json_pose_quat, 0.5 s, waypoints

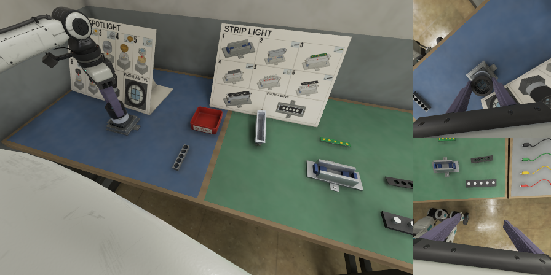R 351 -420 256, 0 0 -100, 0 -100 0, 128. L 413 539 84, 0 0 -100, 34 94 0, 58. Base. Head 28 50. Camera 138 36 495, 57 30 -77, 47 -88 0
{"right": {"position": [0.351, -0.420, 0.256], "rotation": [0.000, -1.000, 0.000, 0.000], "gripper": 0.128}, "left": {"position": [0.413, 0.539, 0.084], "rotation": [0.001, 0.171, 0.985, -0.001], "gripper": 0.058}, "base": [0.000, 0.000, 0.000], "head": [0.487, 0.873]}

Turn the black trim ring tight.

{"right": {"position": [0.351, -0.421, 0.256]}, "left": {"position": [0.413, 0.538, 0.084], "rotation": [0.001, 0.586, 0.810, -0.001], "gripper": 0.048}, "head": [0.481, 0.873]}
